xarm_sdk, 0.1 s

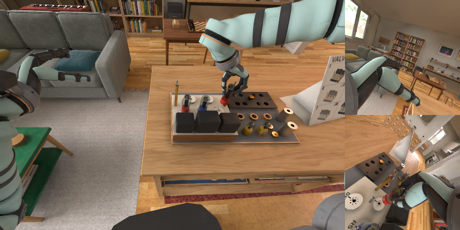R 481 -300 196, 0 -1 -100, -23 -97 1, 25, tips 13 20 104, 18 58 105, 4 57 105. L 491 150 325, 59 -75 -30, -81 -53 -25, 81, tips 13 10 103, 18 -89 104, 3 -89 105. Base. Camera 156 -16 513, 61 -14 -78, -19 -98 3
right.set_servo_cartesian([481.0, -300.3, 195.6, 179.5, -0.1, -13.4])
right.set_gripper_position(258)
right.move_thumb(12.6, 20.1, 104.2)
right.move_index(17.6, 57.7, 105.1)
right.move_middle(3.6, 56.6, 105.1)
left.set_servo_cartesian([490.6, 150.5, 324.7, -141.0, -67.0, -93.4])
left.set_gripper_position(850)
left.move_thumb(12.7, 10.3, 103.3)
left.move_index(17.8, -89.0, 104.3)
left.move_middle(3.4, -89.5, 105.3)
base.move(0.0, 0.0, 0.0)

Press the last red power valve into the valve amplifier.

right.set_servo_cartesian([481.7, -292.8, 176.1, 180.0, -0.1, -5.4])
right.set_gripper_position(106)
right.move_thumb(15.5, 45.7, 95.2)
right.move_index(16.8, 39.7, 99.2)
right.move_middle(4.1, 47.7, 101.9)
left.set_servo_cartesian([490.4, 150.2, 324.7, -141.1, -67.0, -93.4])
base.move(0.1, 0.0, 0.0)
